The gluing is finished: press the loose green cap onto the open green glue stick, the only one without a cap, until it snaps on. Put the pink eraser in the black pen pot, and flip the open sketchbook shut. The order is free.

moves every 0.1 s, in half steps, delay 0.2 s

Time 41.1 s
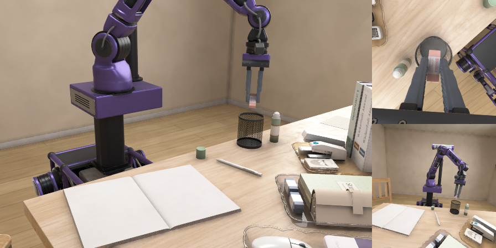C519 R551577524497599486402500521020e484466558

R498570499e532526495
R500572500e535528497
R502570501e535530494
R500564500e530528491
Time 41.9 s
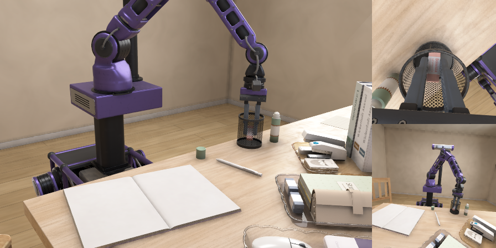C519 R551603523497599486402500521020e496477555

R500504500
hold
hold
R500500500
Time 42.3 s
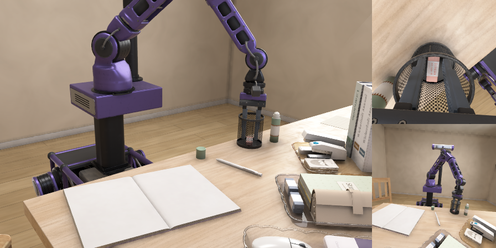C519 R551605523497599487402500521028e497479555

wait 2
R500472500
R500440500
R500412500
R498400499500500500503
R488396492501504498500
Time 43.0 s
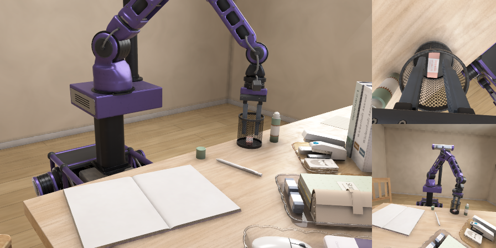C519 R551597523497599486402500521028e492473556

R475408483503508499506
R447452465506514499500
R420498450508520498506
R409520442511524498500
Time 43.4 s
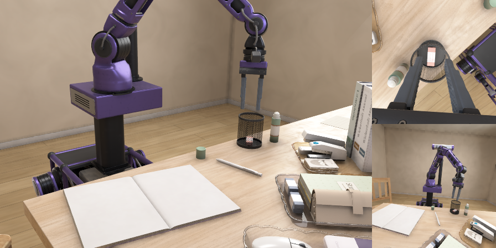C519 R547576521498599488403501525036e480464556

R409524442512524496507
R410530443511526495500e473494472
R415538447509524497500
R424556452506516499500
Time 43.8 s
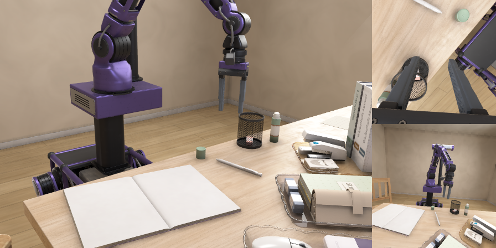C519 R525582507499600497410501544049e472462550

R437572458503508499500
R457566471
R473548482
R488526492
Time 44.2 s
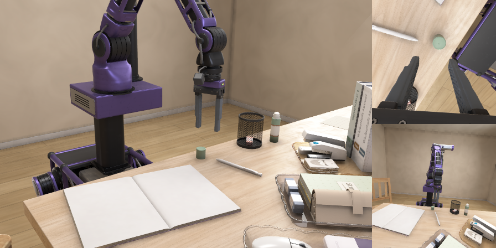C519 R512595498500600500414500551049e472465541

hold
R502500501
hold
hold
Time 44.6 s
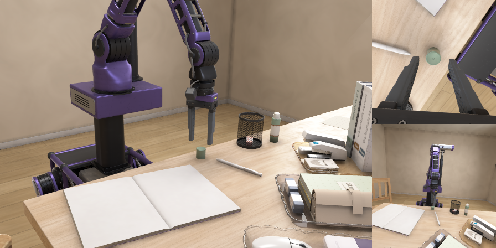C519 R510598497500600500414500551049e473467539

hold
R500516500500500500495
R502530501
R502538501
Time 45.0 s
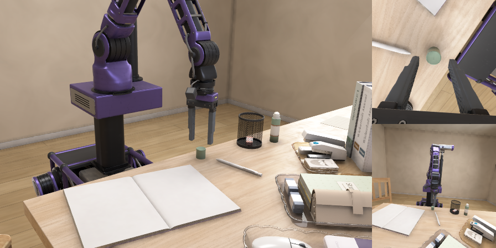C519 R510599498500600500414500551045e474467538

R502538501
R500534500
R500528500
R500516500
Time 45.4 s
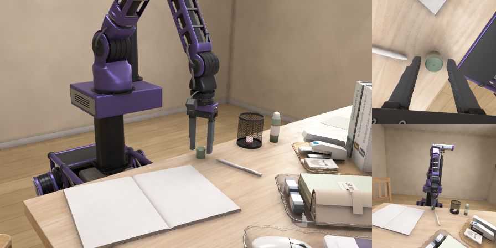C519 R511608498500600500414500551044e477471535

R500506500
hold
R500500500500500500466
hold
hold
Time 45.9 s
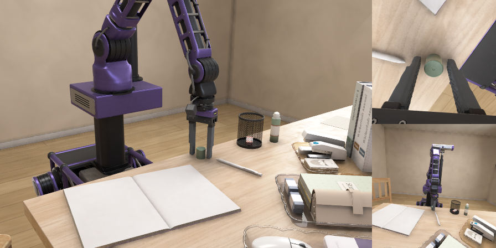C519 R511609498500600500414500551044e478473534

hold
hold
hold
R508476503
R514450507
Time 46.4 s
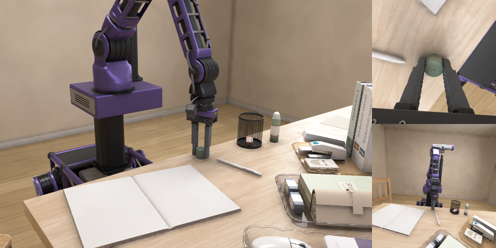C519 R511609498500600500414500551027e478473534

R521424512
R528410516
R536404521e477466552
R544412527
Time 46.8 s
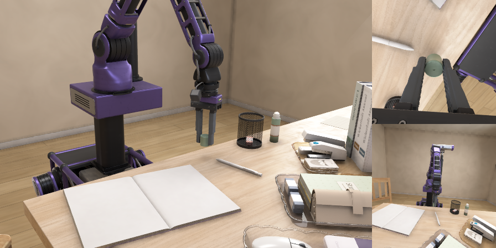C519 R516592501500600500414500551027e473466541

R561430535500492500500
R575452542500486500500
R585476549502484501500
R590494552502482501500
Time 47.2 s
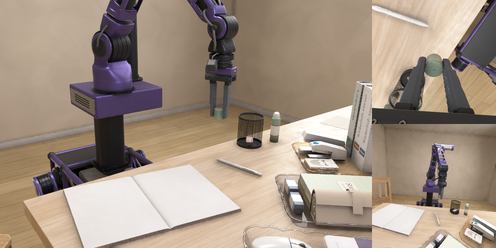C519 R528579507500600500411500546027e472462550

R591502551500482500500
R592504553498482499500
R592504553501482498500
R592504553501482498500
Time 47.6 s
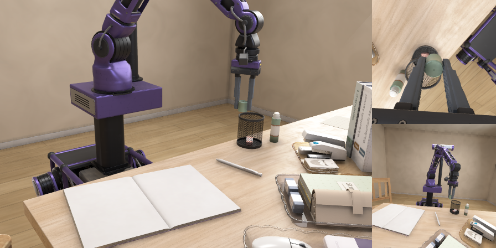C519 R550578520499600500405500532027e482467551

R590502550500484500500e554536516
R585500549500486500500
R567498540501490498500
R546496525
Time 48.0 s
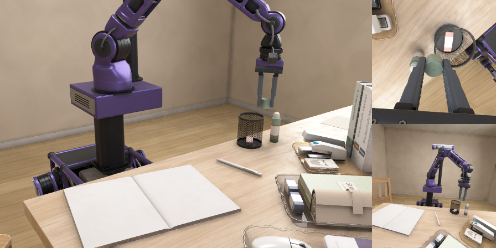C519 R569579530499600500402499521027e493475554

R524496514
hold
hold
hold
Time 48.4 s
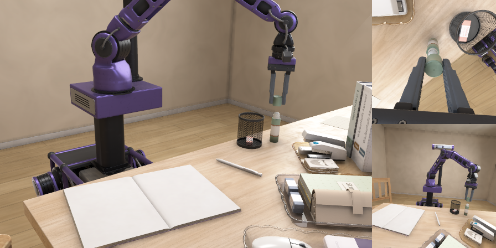C519 R573578533500600500402500520027e497478555

R503516499
R504530501
R504534501
R500528500498500499500
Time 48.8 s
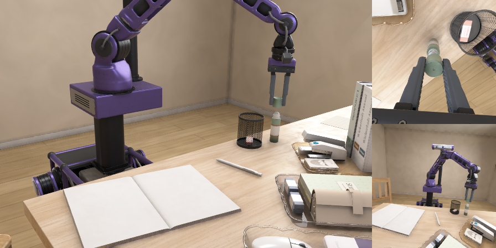C519 R574582533500600501402500520027e498479554

R500518500
hold
hold
hold
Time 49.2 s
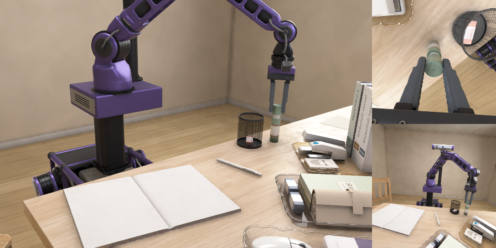C519 R574585533500600500402500520027e499481554

R500502500
R500506500
R500508500
R498508499
R500500500
hold
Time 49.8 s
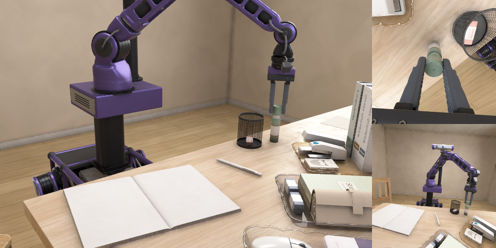C519 R574586533500600500402500520027e499481554

hold
hold
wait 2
R498486499
R498474499
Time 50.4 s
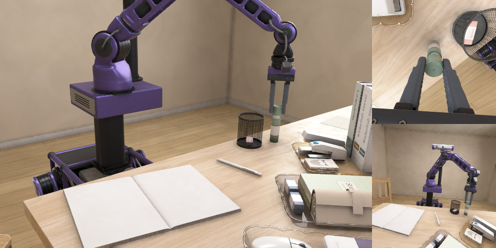C519 R574586533500600500402500520027e499481554

R498468499
R500472500
hold
R501506498
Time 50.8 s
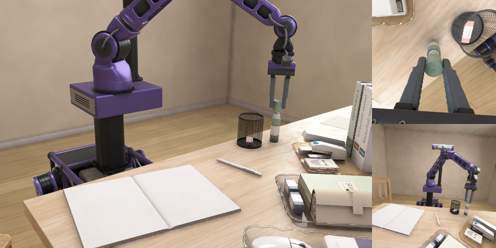C519 R574579533500600500402500520027e497478554

R500550500
R500580500
R500550500
R494512501501500503490
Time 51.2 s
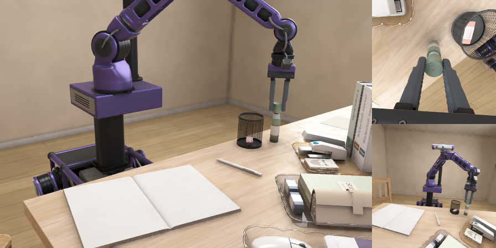C519 R574587533501600500402501520028e500481553

R497496501501500503490
R497488501501500503490
hold
R500494500
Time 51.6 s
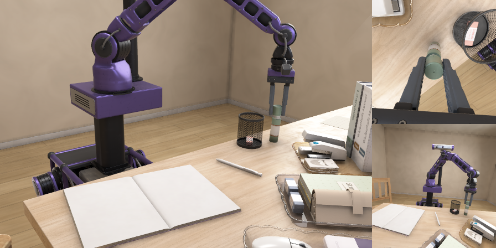C519 R574587533500600500402500520027e499481553

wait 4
R500500500
R500504500
R500508500
R500510500
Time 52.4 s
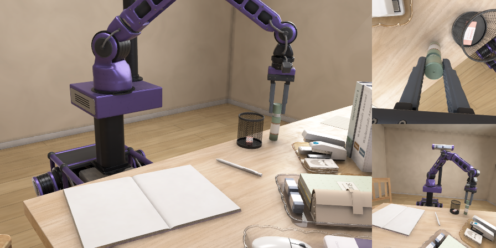C519 R574586533500600500402500520027e499481553

R500508500
R500508500
R500500500
hold
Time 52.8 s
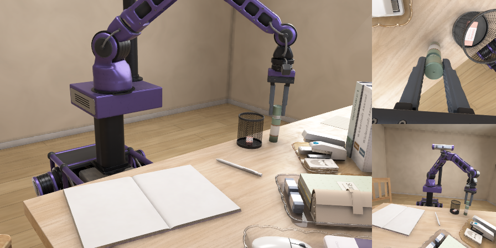C519 R574587533500600500402500520027e500482553

hold
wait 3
R500500500500500500511
hold
hold
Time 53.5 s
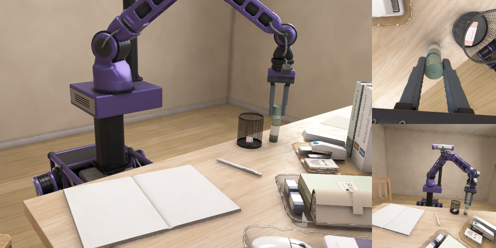C519 R574587533500600500402500520030e500482553

hold
R500496500
R500478500
R500460500
R500448500
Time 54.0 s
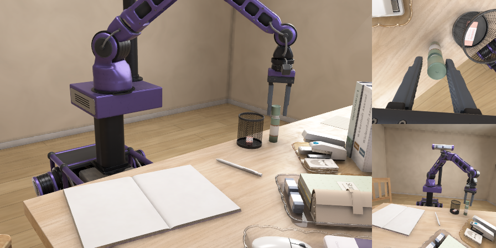C519 R574586533499600500402500520038e499481553

R500450500
R500470500
R500490500
hold
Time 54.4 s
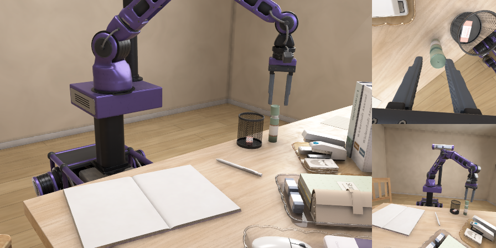C519 R574577533500600500402500520038e496478554

hold
hold
R493510503500500500482
R488516504500500500462
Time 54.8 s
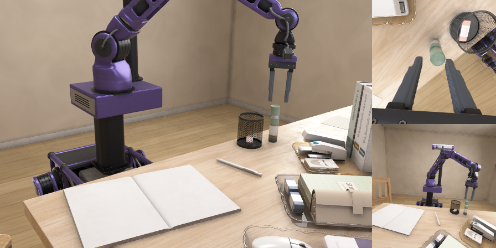C519 R574576533500600500402500520038e496478554

hold
R497504501
hold
hold
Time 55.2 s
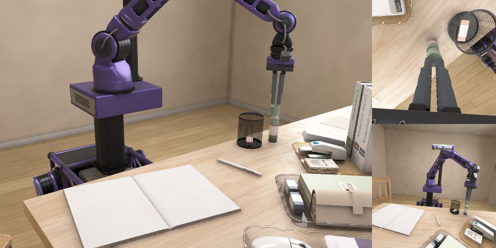C519 R572578533500600500402500520000e496477554

R500506500
R500514500
R498520499
R497522501
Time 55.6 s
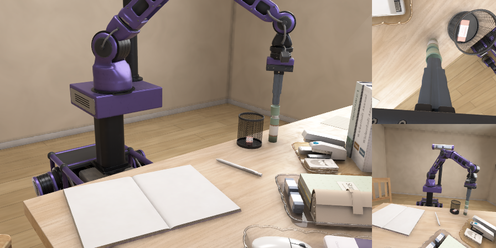C519 R572579533500600500402500520000e496478554

R494532501
R492540502
R492540502
hold
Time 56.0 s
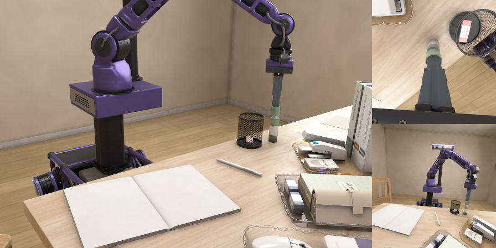C519 R572580533502600499402502520000e496477554

hold
R492548502
R489554502502500504500
R489556502501500496500
R489556502499500490500
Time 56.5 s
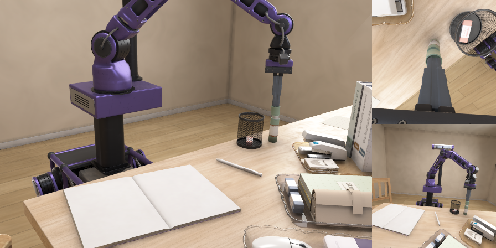C519 R572580533503600499402503520000e495477554

R491556503512500501500
R492554502523500520500
R493554503512500532500
R491556506494498534500
